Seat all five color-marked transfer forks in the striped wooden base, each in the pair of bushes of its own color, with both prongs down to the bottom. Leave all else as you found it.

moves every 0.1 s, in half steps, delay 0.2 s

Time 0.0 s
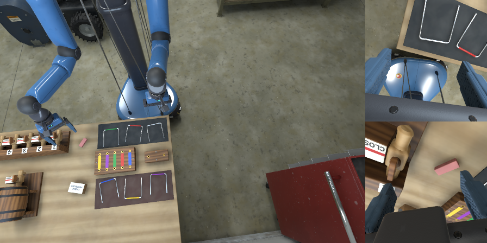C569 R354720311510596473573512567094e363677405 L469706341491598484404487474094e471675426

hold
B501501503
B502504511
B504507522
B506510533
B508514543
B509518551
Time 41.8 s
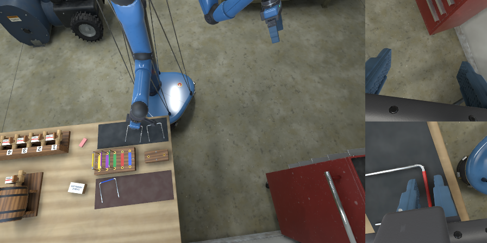C569 R431740334465594502505500600023e448690413 L603656412549577459459479411094e537675467

hold
hold
R498502501499500498476
hold
hold
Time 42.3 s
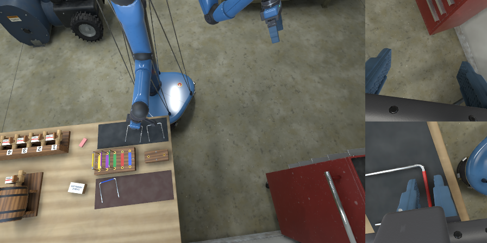C569 R431740334465594502505500600023e448690413 L603656412549577459459479411094e537675467

R499502498
hold
hold
hold
hold
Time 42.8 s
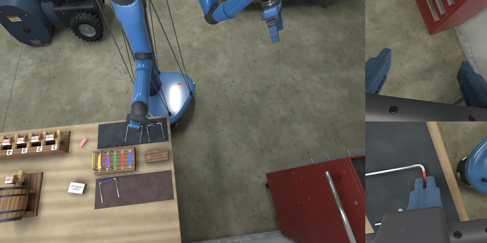C569 R431740334465594502505500600003e448690413 L603656412549577459459479411094e537675467

R500486496503492505500
R500466491506482513500
R500448478509466524500
R503438463516452534500
R504434452521446539500
R503440445523446540500
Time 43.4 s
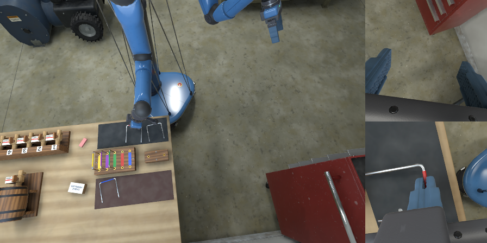C569 R431732331452588499486494599003e447690409 L603656412549577459459479411094e537675467

R500446440526446541500
R501448436527448543500
R500450434529450544500
R500454434532452545500
R496460431533456546500
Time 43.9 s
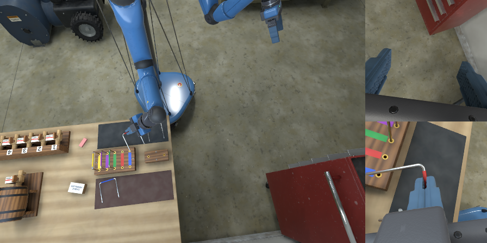C569 R432716315426565486449458575004e451690396 L603656412549577459459479411094e537675467

R494464427534458548500
R492468426537458549500
R489476426537460551500
R482492433537464551500
R476508445537468551500
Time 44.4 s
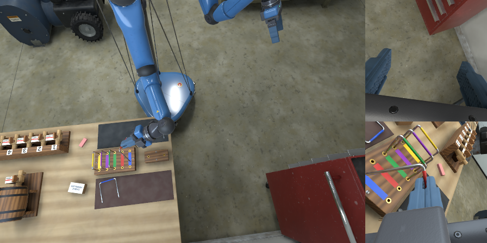C569 R430706295411535469456416532004e455689387 L603656412549577459459479411094e537675467

R477518465531474543500
R482522484521482530500
R488516497511490515500
hold
hold
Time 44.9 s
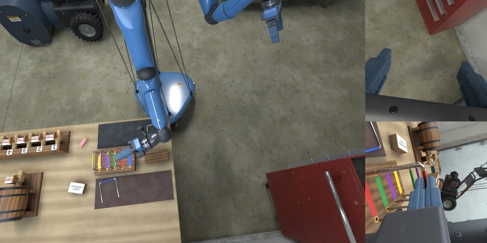C569 R425709284412511455488401499004e454689386 L603656412549577459459479411094e537675467

hold
R500504500
R500508500
R500508500
R500506500
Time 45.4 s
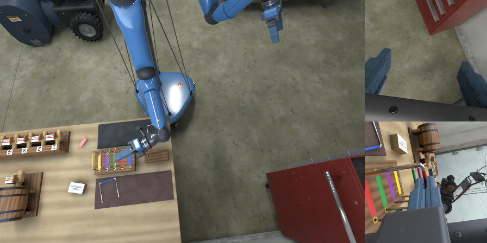C569 R425710284412511454488401498004e454689386 L603656412549577459459479411094e537675467

R500506500
R500506500
R500506500
R500506500
R500506500
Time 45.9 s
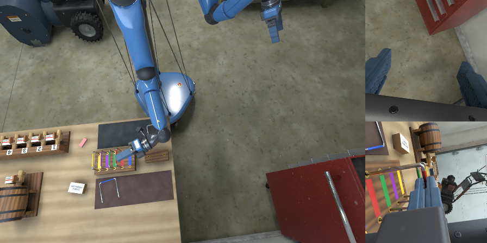C569 R425712284412511454488401498004e454688386 L603656412549577459459479411094e537675467

hold
hold
hold
R498506501
R498512501
R500514500
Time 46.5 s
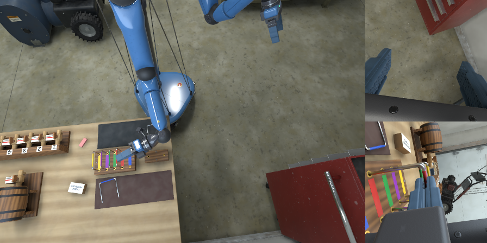C569 R425713284412511454488401498004e454688385 L603656412549577459459479411094e537675467

R500514500
R500512500
R500508500
R500504500
R500504500
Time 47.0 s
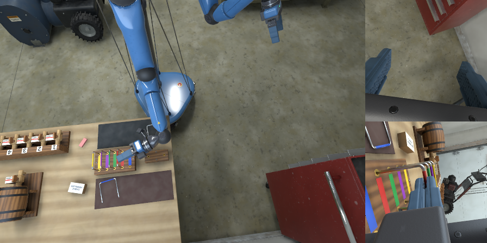C569 R425716284412511454488401499004e454688384 L603656412549577459459479411094e537675467

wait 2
R500504500500500500540
R500504500500500500540
R500504500502500499540
R498504501502500499540
R498500501500500500537
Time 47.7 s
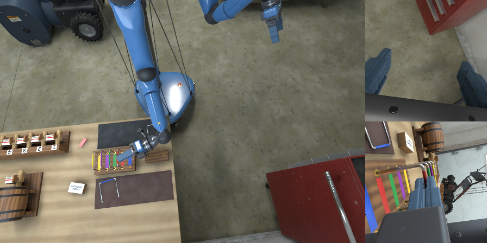C569 R425717284412510454489401499012e454688384 L603656412549577459459479411094e537675467

hold
hold
hold
hold
hold
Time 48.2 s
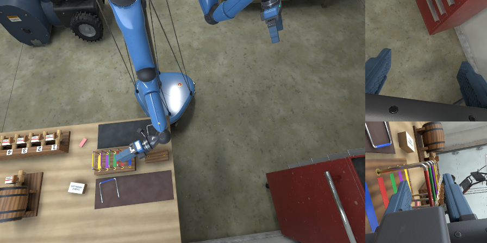C569 R425717284412511454489401498056e454688384 L603656412549577459459479411094e537675467

hold
hold
R512492497497502493500
R520486491492508484500
R514476473485516469500
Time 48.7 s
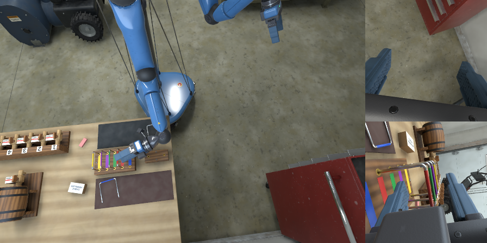C569 R425717284412511454488401499056e455688384 L603656412549577459459479411094e537675467

R503468459480524458500
R489472450478528453500
R479480446477530451500
R471490447475532452500
R468498451473534453500
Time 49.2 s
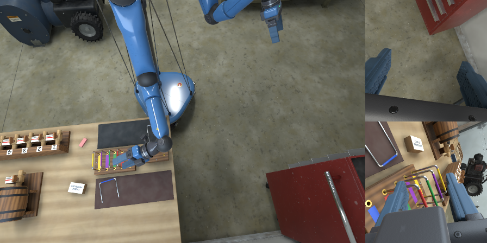C569 R426710274412535468457412520056e457682368 L603656412549577459459479411094e537675467

R463510455474534455500
R461520459474536455500
R463530464474538455500
R464536471475538457500
R466544479475540457500
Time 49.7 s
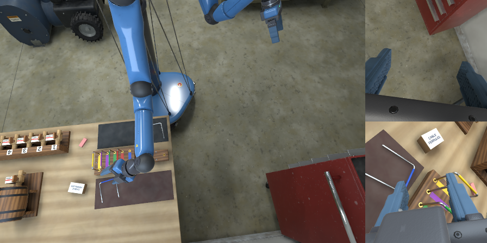C569 R416713261426565483439446558056e452672350 L603656412549577459459479411094e537675467

R470548483473542457500
R473546489473542457500
R477542493476542458500
R484534494482534467500
R489522496486524476500
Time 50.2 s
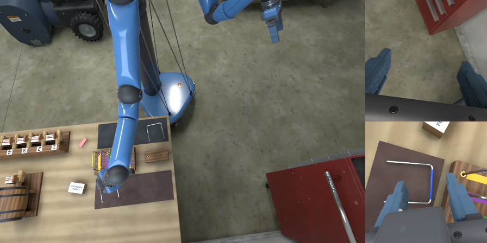C569 R408725257452587489455487588056e442666342 L603656412549577459459479411094e537675467

R496512500494512487500
R498502501498504496500
R500498500
hold
R500502500500498500496
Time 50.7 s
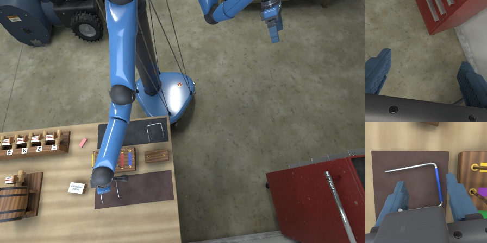C569 R406730256464593488469500595056e439664341 L603656412549577459459479411094e537675467

R501520502
R501540502
R500542500
R500532500
R501522502
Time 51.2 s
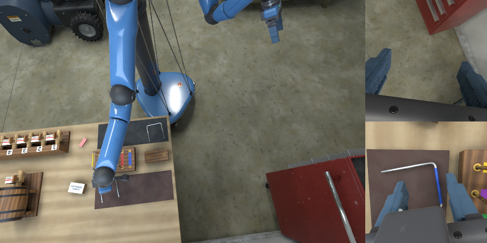C569 R406736256464593488468500595052e439663340 L603656412549577459459479411094e537675467

R500514500
R500506500
hold
hold
hold
